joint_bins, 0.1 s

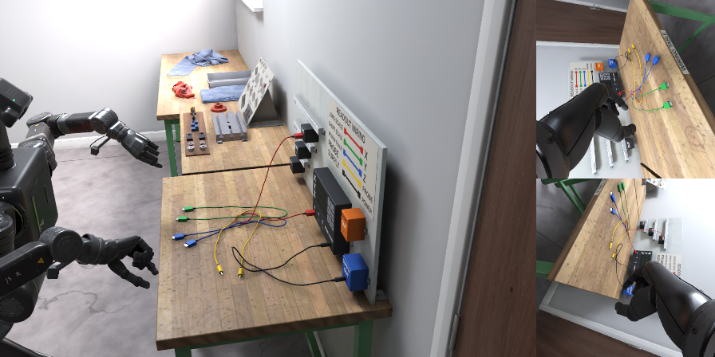R joints 80 103 -66 140 86 -41 -41, 374 -321 193, 67 -24 -70, 35 94 0, 19, tips 15 23 124, 15 71 126, 7 44 74, -10 41 66, -21 39 59. L joints 105 102 -88 139 86 -47 -43, 373 326 195, 66 25 -71, -35 94 0, 19, tips 15 -23 125, 15 -70 126, 7 -44 74, -10 -40 66, -22 -39 59. Torso joints 290. Base. Camera 510 -1303 908, 14 89 -44, 99 -17 -3

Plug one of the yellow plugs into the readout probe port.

126 117 128 131 103 120 156 41 128 131 128 128 125 127 128 128 128 128 128 128 128 128 128 128 128 128 128 128 128 128 50 128 128 128 128 128 128 128 128 128 128 128 128 128 128 128 128 128 128 128
